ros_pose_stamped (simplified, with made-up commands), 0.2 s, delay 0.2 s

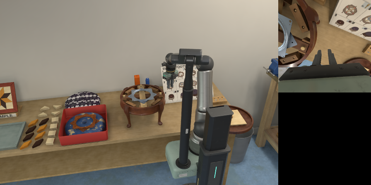R 499 81 234, 0 0 -100, 44 -90 0, 21. Base. Camera -1092 526 1224, 84 -11 -53, -16 -99 -5
pose: {position: {x: 0.4988, y: 0.0814, z: 0.2338}, orientation: {x: -0.975, y: -0.224, z: 0.000, w: 0.002}}
gripper: {position: 0.0209}
base: {forward: 0.0000, left: 0.0000, turn_left: 0.000}

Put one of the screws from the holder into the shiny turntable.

pose: {position: {x: 0.5068, y: -0.0139, z: 0.2008}, orientation: {x: -0.986, y: -0.168, z: 0.002, w: 0.000}}
base: {forward: 0.0000, left: 0.0001, turn_left: 0.000}
